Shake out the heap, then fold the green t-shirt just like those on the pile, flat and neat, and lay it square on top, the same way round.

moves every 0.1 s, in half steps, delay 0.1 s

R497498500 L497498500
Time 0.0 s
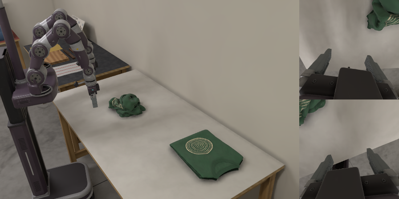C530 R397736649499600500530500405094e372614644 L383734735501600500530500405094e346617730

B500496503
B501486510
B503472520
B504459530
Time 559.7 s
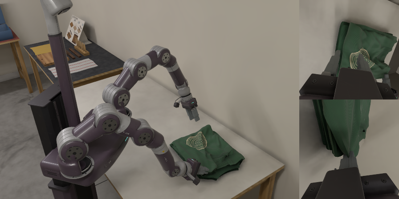C530 R555768524576550542537414536004e480678487 L555751615533592478543464417048e504643601

L507496502
hold
hold
L500486476500486503500
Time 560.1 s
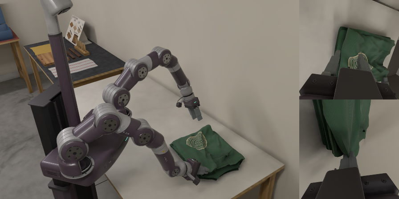C530 R555768524576550542537414536004e480678487 L557751615534591478543464417048e504644600

L505474451498472507500
L504470438496468511500
L504472438496468511500
L503474439496470511500
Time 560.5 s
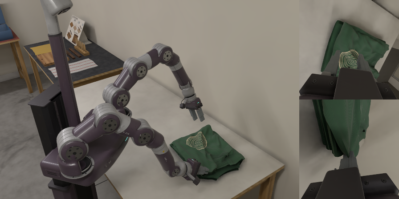C530 R555768524576550542537414536004e480678487 L558746604532593484563466430048e506635591

L504476441496470511500
L503480439498468510500
L503482439498468510500
L501486438496468511500
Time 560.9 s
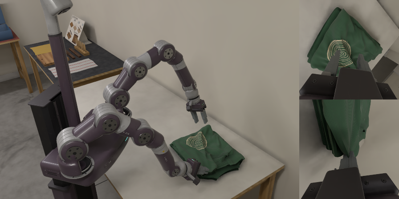C530 R555768524576550542537414536004e480678487 L559742591528595490580471448048e509628581

L503486439496468511500
L503490439496468511500
L503494439496468511500
L503496436497468508500
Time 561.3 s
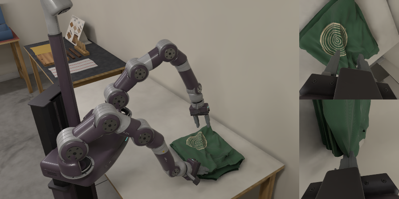C530 R555768524576550542537414536004e480678488 L560740577522597494593477469048e512625571

L502498435497466508500
L502500435497466508500
L502502435498466507500
L503502434497466505500
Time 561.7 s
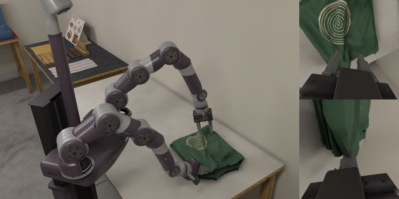C530 R555768524576550542537414536004e480678488 L561741561517599497599483497048e514625561

L502504432497466505500
L500508431497466505500
L500510433495468507500
L502512432495466507500
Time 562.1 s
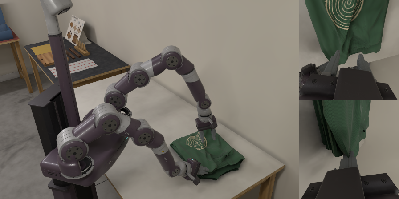C530 R555768524576550542537414536004e480678488 L562743549513599498597488519048e516628551

L500516431498466507500
L500518431498466507500
L499518438497470505500
L498510462497482503500
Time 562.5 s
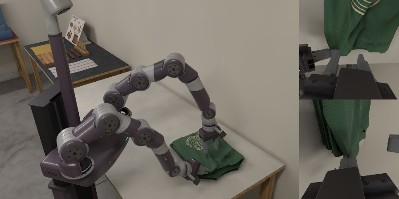C530 R555768524576550542537414536004e480678488 L563747533507600499590494544048e519633541

L497502487
hold
L497498500
hold
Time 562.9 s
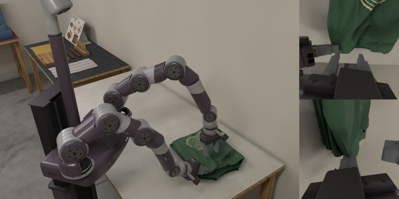C530 R555768524576550542537414536004e480678488 L563747533507600498589494545048e519633540

L499500498500500500503
L502510496498498507500
L506520495496498514500
L506526495493498517500
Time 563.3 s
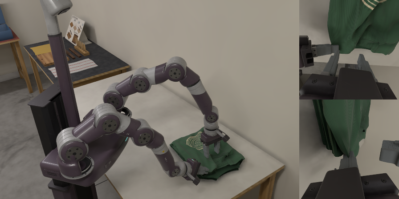C530 R555768524576550542537414536004e480678488 L563750532502600497589500546051e521637541

L506526495493498517503
L507524496495498515500
L506526495495498515500
L508526493495498515500
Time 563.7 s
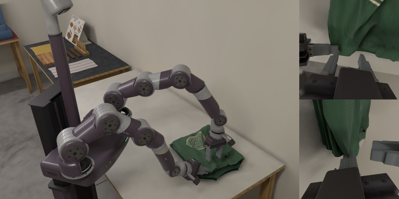C530 R555768524576550542537414536004e480678488 L565756531489599493587513547054e526648542

L508522493495498515500
L502514496
L499504498498500501500
hold
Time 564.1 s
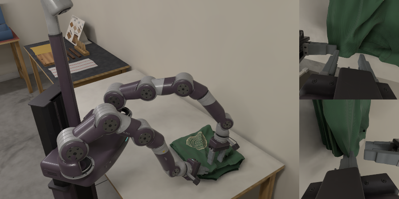C530 R555768524576550542537414536004e480678488 L567760530482598490586520547054e528655542

L497496500500500500500
hold
hold
hold
